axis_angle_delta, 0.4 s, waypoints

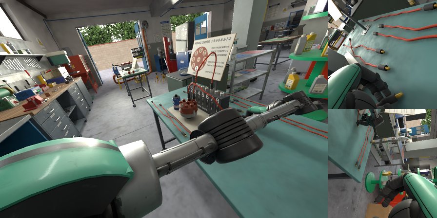R 447 -381 1138, 54 -30 -78, 56 82 8, 24, tips 15 27 124, 24 66 126, 6 66 126, -10 41 65, -22 39 59. L 736 167 822, -6 17 -98, -63 -77 -10, 9, tips 15 -35 124, 24 -58 125, 6 -58 125, -10 -40 61, -21 -40 55. Base. Head 51 22. Camera 157 72 1240, 49 72 -49, 76 -63 -17

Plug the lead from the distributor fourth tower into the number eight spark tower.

right position: 0.0 0.0 0.0; gripper: 2.3; thumb: 0.0 0.0 0.1; index: 0.0 -0.1 0.0; middle: 0.0 0.0 -0.1; ring: 0.0 0.0 0.0; little: 0.0 0.0 -0.1
left position: 0.2 0.3 3.3; rotation: 0.54 -0.11 -0.84 3.5; gripper: 0.0; thumb: 0.3 -2.3 -1.0; index: -0.2 1.1 -0.5; middle: 0.0 1.1 -0.6; ring: 0.0 -0.1 -0.3; little: 0.0 -0.1 -0.2
base: 0.0 0.0 0.0
